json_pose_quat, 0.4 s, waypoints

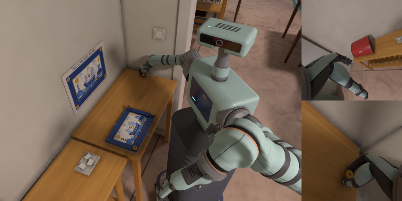R 127 -753 15, 0 0 -100, 57 -82 0, 29, tips 13 18 105, 18 60 105, 4 59 106. L 376 413 576, 0 0 -100, -100 0 0, 81, tips 13 10 103, 18 -89 104, 3 -90 105. Base. Camera 511 601 1092, -23 -68 -70, -95 31 0
{"right": {"position": [0.127, -0.753, 0.015], "rotation": [0.001, -0.954, -0.300, 0.000], "gripper": 0.029, "thumb": [0.013, 0.018, 0.105], "index": [0.018, 0.060, 0.105], "middle": [0.004, 0.059, 0.106]}, "left": {"position": [0.376, 0.413, 0.576], "rotation": [0.001, -0.707, 0.707, -0.001], "gripper": 0.081, "thumb": [0.013, 0.010, 0.103], "index": [0.018, -0.089, 0.104], "middle": [0.003, -0.090, 0.105]}, "base": [0.000, 0.000, 0.000]}

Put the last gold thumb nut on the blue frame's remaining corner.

{"right": {"gripper": 0.005, "thumb": [0.013, 0.025, 0.105], "index": [0.018, 0.052, 0.105], "middle": [0.004, 0.049, 0.105]}}
